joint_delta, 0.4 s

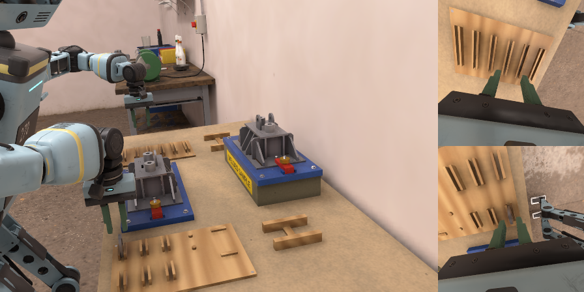R joints 92 77 -87 135 -105 82 -30, 330 -323 79, -1 0 -100, -100 1 1, 23. L joints 126 72 -113 114 90 -79 -49, 427 381 130, 0 -1 -100, -100 -1 0, 43. Torso joints 447. Base. Camera 413 -1138 536, 20 92 -33, 97 -24 -7

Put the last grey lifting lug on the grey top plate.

R464486482478457468502500
